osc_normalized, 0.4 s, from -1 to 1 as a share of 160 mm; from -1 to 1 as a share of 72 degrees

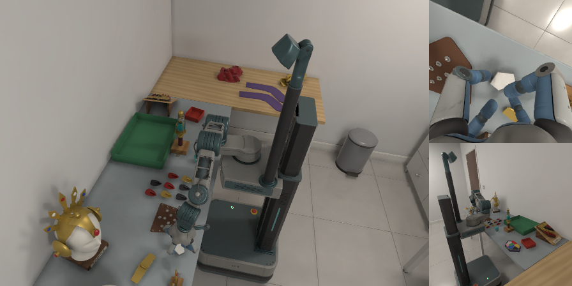R 284 504 802, 17 -7 -98, 37 93 0, 59, tips 0 -39 157, 21 0 125, 0 39 157, -21 0 125. Base. Camera 102 1210 2034, 8 -75 -66, -98 -17 8

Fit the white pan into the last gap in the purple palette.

[-0.002, -0.002, -0.113, 0.000, 0.000, 0.000, 0.27, 0.000, 0.000, 0.000, 0.000, 0.000, 0.000, 0.000, 0.000, 0.000, 0.000, 0.000, 0.000, 0.000, 0.000, 0.000]
